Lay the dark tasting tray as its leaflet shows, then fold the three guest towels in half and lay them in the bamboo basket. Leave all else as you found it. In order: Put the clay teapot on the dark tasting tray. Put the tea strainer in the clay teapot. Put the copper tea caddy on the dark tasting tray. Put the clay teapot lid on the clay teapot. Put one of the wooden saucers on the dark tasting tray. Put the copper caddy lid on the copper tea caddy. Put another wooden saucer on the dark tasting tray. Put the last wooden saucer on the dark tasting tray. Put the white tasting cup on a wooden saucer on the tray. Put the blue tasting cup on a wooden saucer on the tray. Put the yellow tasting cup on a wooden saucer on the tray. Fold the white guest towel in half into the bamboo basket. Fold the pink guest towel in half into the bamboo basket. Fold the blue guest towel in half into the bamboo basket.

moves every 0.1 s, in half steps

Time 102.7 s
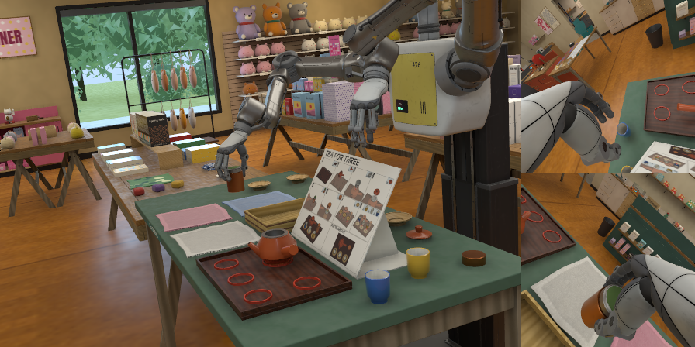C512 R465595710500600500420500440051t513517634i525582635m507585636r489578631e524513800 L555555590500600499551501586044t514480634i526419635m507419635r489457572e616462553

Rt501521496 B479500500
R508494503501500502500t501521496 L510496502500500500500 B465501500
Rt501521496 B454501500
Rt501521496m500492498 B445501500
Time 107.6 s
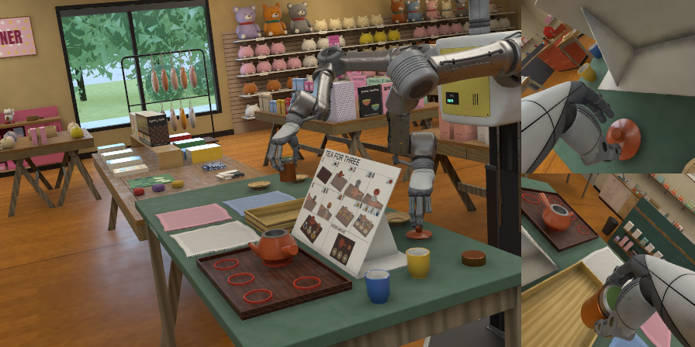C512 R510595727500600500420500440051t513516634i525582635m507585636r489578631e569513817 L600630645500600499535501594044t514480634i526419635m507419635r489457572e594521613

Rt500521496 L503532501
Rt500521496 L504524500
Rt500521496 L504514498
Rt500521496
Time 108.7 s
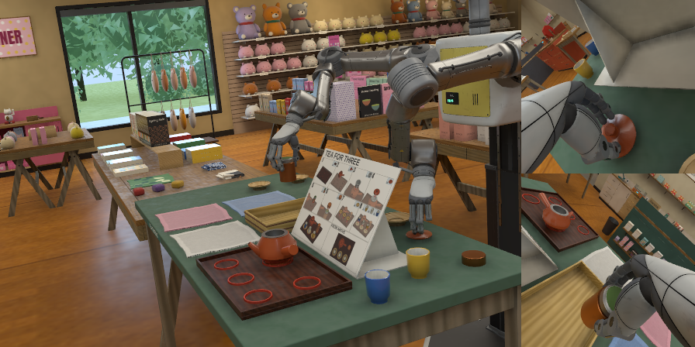C512 R510595727500600500420500440051t513516634i525582635m507585636r489578631e569513817 L600634645500600499535501594037t514477634i526423635m507423635r489457572e594526614

Rt499521496 Li500505500m500505500
Rt499521496 Lt500497500i500505500m500505500
Rt499521496 Lt500497500i500505500m500505500
Rt499521496 Lt500497500i500505500m500505500
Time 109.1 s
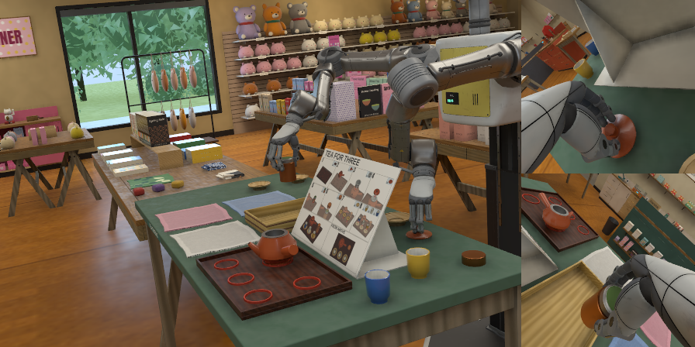C512 R510595727500600500420500440051t513516634i525582635m507585636r489578631e569513817 L600634645500600499535501594028t515473634i526429635m507429635r489457572e594526614

Rt499521496 Lt501497500i500505500m500505500
Rt499521496 Lt501496500i500505500m500505500
Rt499521496 Li500505500m500505500
Rt499521496 Lt501496500i500505500m500505500
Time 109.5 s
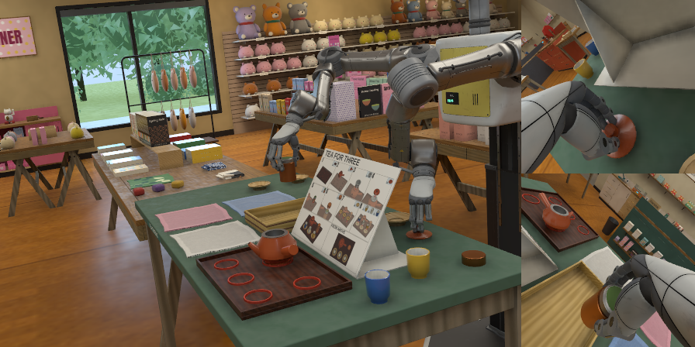C512 R510595727500600500420500440051t513516634i525582635m507585636r489578631e569513817 L600634645500600499535501594018t515469634i526435636m507435635r489457572e594526614

Rt499521496 Lt501496500i500506500m500505500
Rt499521496 Lt500501500i500501500m500505500
Rt499521496 Lt500496499i499503499m500502499r500500499
Rt499521496 Lt501490498i499505498m500503498r500500497
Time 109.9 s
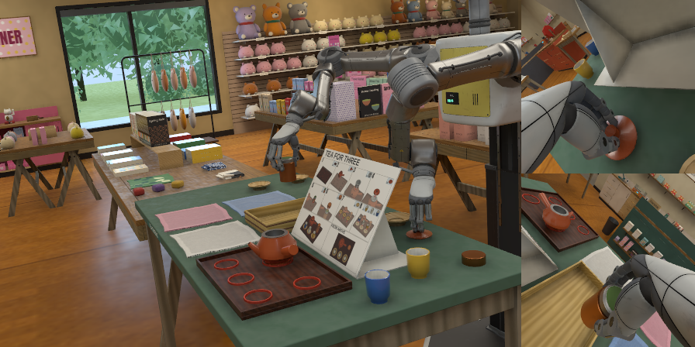C512 R510595727500600500420500440051t513516634i525582635m507585636r489578631e569513817 L600634645500600499535501594015t515469634i526438636m507438636r489457572e594525614

Rt499521496 Lt501486496m500503497
Rt499521496 Lt501488497i499506498r500500497
Rt499521496 Lt501487497i498508498m499506498r500500497
Rt499521496 Lt501488497i498508497r500500497
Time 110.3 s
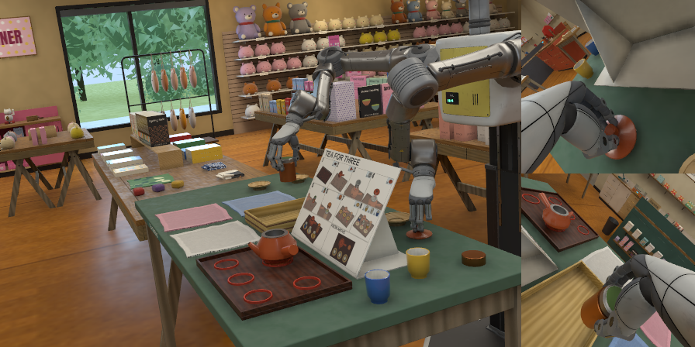C512 R510595727500600500420500440051t513516634i525582635m507585636r489578631e569513817 L600634645500600499535501594013t516467634i526438636m507438635r489457568e594526614

Rt499521496 Lt501490498i498507498r500500497
Rt499521496 Lt501490498m500505498r500500497
Rt499521496 Lt501490497i499506498r500499497
Rt499521496 L502492499t501489497m500504498r500499497
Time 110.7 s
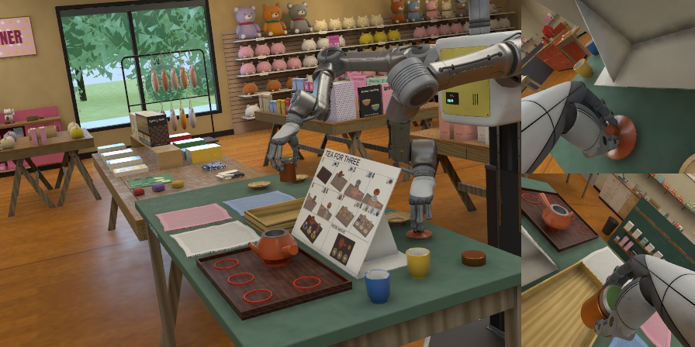C512 R510595727500600500420500440051t513516634i525582635m507585636r489578631e569513817 L600634645500600499535501594013t516467634i526438636m507439635r489456564e594525614

Rt499521496 L502474499t501489497
Rt499521496 L502454499t501489497r500499498
Rt499521496 L502436499t501489497
Rt499521496 L503426497t501488497i498507498m500505498r500499499
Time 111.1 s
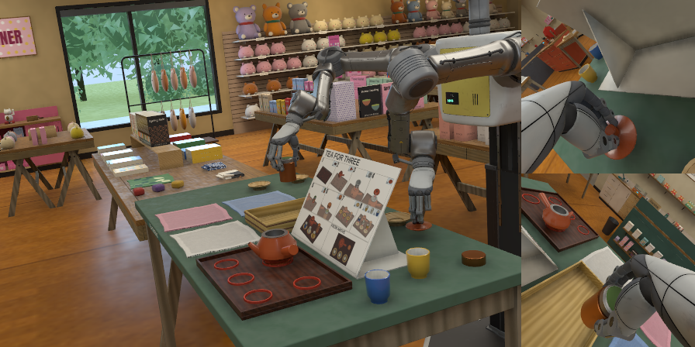C512 R510595727500600500420500440051t513516634i525582635m507585636r489578631e569513817 L600626645500600499535501594012t516467634i526439636m507438635r489455561e594518612

Rt499521496 L504422494t501487496i498507497m500506497r499498499
Rt499521496 L503424488500502500500t501485496i498508497
Rt499521496 L505426481t501485496
Rt499521496 L505426476500504500500t501485496
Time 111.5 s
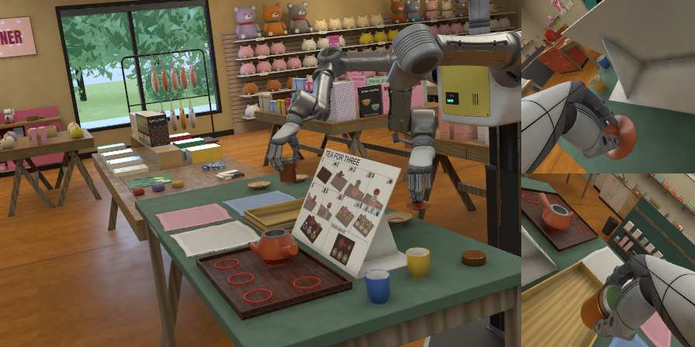C512 R510595727500600500420500440051t513516634i525582635m507585636r489578631e569513817 L600609643500600499536501593012t516467634i526439636m507439635r488453560e597503608

Rt499521496 L505428472500504500500t501486496e532422467
Rt499521496 L506430469500504500500t501486496
Rt499521496 L506432467500506500500t501486496
Rt499521496 L505432465500506500500t501486496
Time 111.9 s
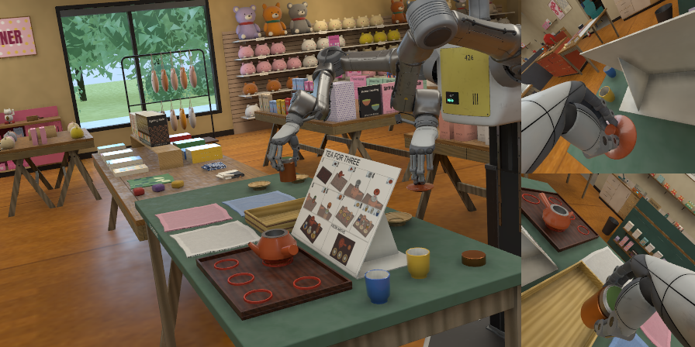C512 R510595727500600500420500440051t513516634i525582635m507585636r489578631e569513817 L601594637499600499539501592012t516467634i526439636m507438635r488453560e605487600

Rt499521496 L504432463500504500500t501486496
Rt499521496 L505432461500504500500t501486496
Rt499521496 L504434459499506498500t501486496
Rt499521496 L503436457500506500500t501486496
